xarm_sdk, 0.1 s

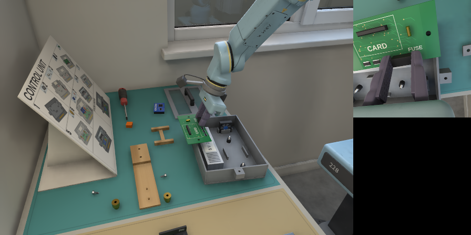R 514 -263 83, 35 -3 -94, -6 -100 1, 27. Base. Camera 739 308 495, -21 -80 -57, -97 25 1
arm.set_servo_cartesian([513.5, -263.3, 83.1, 179.6, -20.4, -3.4])
arm.set_gripper_position(318)
base.move(0.0, 0.0, 0.0)

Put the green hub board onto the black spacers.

arm.set_servo_cartesian([468.5, -230.2, 84.1, 180.1, -20.1, -4.5])
arm.set_gripper_position(257)
base.move(0.0, 0.2, 0.0)
